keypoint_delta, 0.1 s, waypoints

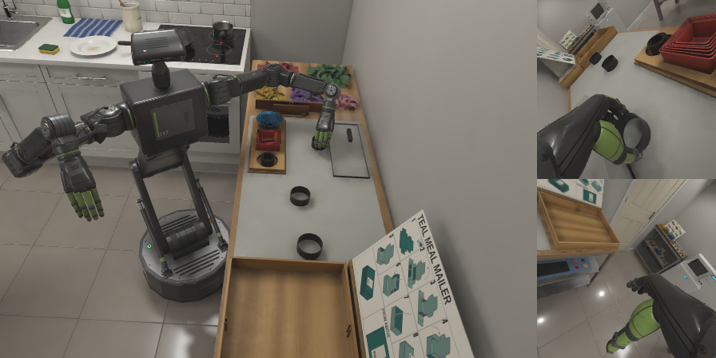R -462 831 761, 0 100 0, 53 0 -85, 96, tips 15 -12 123, 21 106 124, 4 106 125, -13 107 122, -28 104 102. L 282 1088 1414, 1 100 -1, 29 0 96, 65, tips 16 -6 125, 21 -86 126, 4 -86 126, -13 -81 122, -28 -90 109. Base. Camera 1140, 3 69 72, 100 -5 0

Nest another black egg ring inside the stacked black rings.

R500500500500500500500500500 L482477490494500486503501514t500489500i500506500m500505500r500500500l500500500 B501500500
